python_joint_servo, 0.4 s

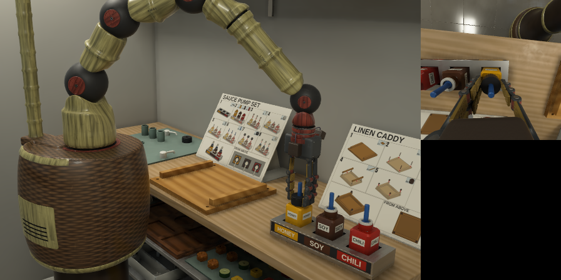R joints 69 32 30 75 0 43 120, 261 -609 129, 0 0 -100, 16 99 0, 47. Torso joints 345. Base. Camera -937 -1148 664, 78 56 -28, 58 -82 0
arm.servo_j([1.208, 0.558, 0.524, 1.312, -0.003, 0.749, 2.100])
arm.gripper.move(0.047)
torso.move(0.345)
base.move(0.000, 0.000, 0.000)

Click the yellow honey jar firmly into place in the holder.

arm.servo_j([1.208, 0.557, 0.524, 1.312, -0.004, 0.749, 2.114])
arm.gripper.move(0.076)
